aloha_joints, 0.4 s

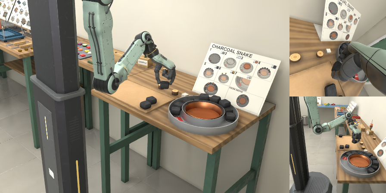R joints -21 1 115 -33 -98 55, 524 61 112, -1 0 -100, 71 -70 -1, 27, tips 19 24 149, 19 86 150, 8 54 76, -13 51 68. Torso joints 765. Base. Camera -647 -1196 836, 57 70 -43, 78 -63 3
[-0.369, 0.023, 2.012, -0.582, -1.713, 0.963, 0.23, 0.019, 0.024, 0.149, 0.019, 0.086, 0.150, 0.008, 0.054, 0.076, -0.013, 0.051, 0.068, 0.765, 0.000, 0.000, 0.000]

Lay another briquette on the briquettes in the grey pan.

[-0.071, 0.056, 1.969, -0.342, -1.472, 0.518, 0.10, 0.020, 0.038, 0.147, 0.021, 0.073, 0.148, 0.008, 0.054, 0.076, -0.013, 0.051, 0.068, 0.765, 0.000, 0.000, 0.000]
